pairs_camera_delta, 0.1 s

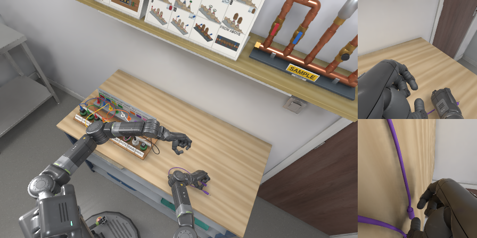R 151 371 1174, 59 71 39, 54 -70 47, 8, tips 17 31 106, 18 64 108, 7 43 74, -10 40 66, -22 39 59. L 31 166 1045, 35 87 34, -78 47 -42, 8, tips 18 -31 106, 18 -63 108, 6 -44 74, -10 -40 66, -21 -39 60. Base. Camera 2035, 10 -55 -83

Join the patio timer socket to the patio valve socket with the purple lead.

R: position x=-2 y=+5 z=+8 rotation rx=+0.0 ry=-0.1 rz=+0.0 grip=+1 thumb thumb_x=+0 thumb_y=+0 thumb_z=+1 index index_x=-1 index_y=+0 index_z=+0 middle middle_x=+0 middle_y=+0 middle_z=+0 ring ring_x=+0 ring_y=+0 ring_z=+0 little little_x=+0 little_y=+0 little_z=+0 | L: position x=+0 y=+0 z=+0 grip=-1 thumb thumb_x=+0 thumb_y=+1 thumb_z=+0 index index_x=+0 index_y=+0 index_z=-1 middle middle_x=+0 middle_y=+0 middle_z=+0 ring ring_x=+0 ring_y=+0 ring_z=+0 little little_x=+1 little_y=+0 little_z=-1 | base forward=+0 left=+0 turn_left=+0.0
